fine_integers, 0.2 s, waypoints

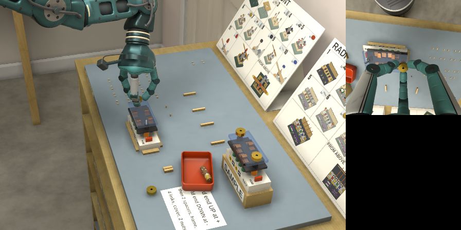R 547 -90 942, 0 0 -100, 77 64 -1, 21, tips 0 -20 153, 16 9 153, -16 9 153. Base. Camera -174 -954 1737, 56 57 -61, 72 -69 2
54711,-9020,94190,-13343,-28430,87,2142,0,-1977,15318,1626,939,15297,-1601,924,15277,0,0,0

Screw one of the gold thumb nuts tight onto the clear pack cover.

54701,-9023,94129,-9866,-29758,-5,2493,0,-2120,15264,1818,1034,15237,-1853,1075,15222,1,0,3
